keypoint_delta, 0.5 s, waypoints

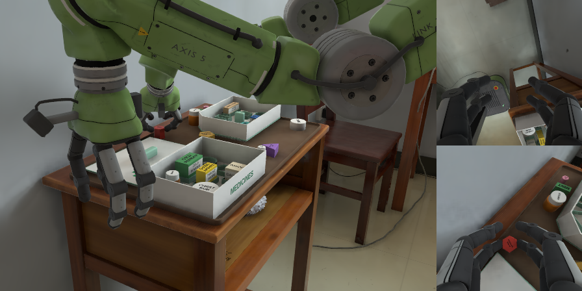R -146 360 1055, -13 77 63, 98 0 20, 20, tips 18 -18 146, 18 18 146, -18 20 147, -18 -20 147. L -133 276 494, 0 100 0, -65 0 76, 64, tips 18 40 147, 18 -40 147, -18 -40 146, -18 40 146. Base. Camera 405, 1 37 93, 100 -2 0

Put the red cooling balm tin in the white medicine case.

R510475486523501505483500496t500511495i500483493m500480492r500521492 L500500500t500500500m500500500r500500500 B500500500
